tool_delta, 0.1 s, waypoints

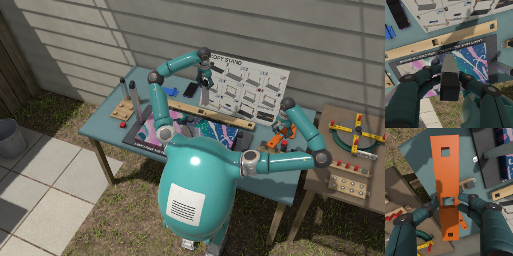R 420 1377 1148, 3 100 4, -70 -1 71, 34, tips 0 -27 145, 12 24 146, -12 24 146. L 18 1291 1456, 1 100 2, 75 1 -66, 24, tips 0 22 145, 12 -19 146, -12 -19 146. Base. Camera 2346, -3 75 66, 100 4 0

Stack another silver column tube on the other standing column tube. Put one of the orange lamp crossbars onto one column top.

R500499500500500500485t500527490i500479493m500480493 L483572493499501539485t500474489i500519493m500519493 B500500500
